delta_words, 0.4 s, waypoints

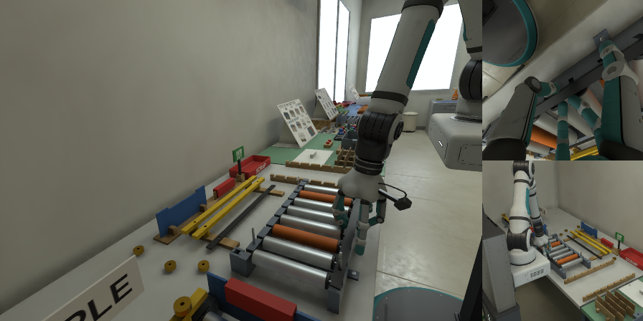R 252 362 520, -14 99 6, -84 -15 51, 21, tips 0 -21 145, 90 -29 145, 10 14 145, -10 14 144, -100 -33 140. Base. Camera 421, -2 31 95, 100 8 0

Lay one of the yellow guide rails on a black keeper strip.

R left 4 up 17 away 1 open 4t500501500i500500500m503502501r497501501l499500500 B500500500
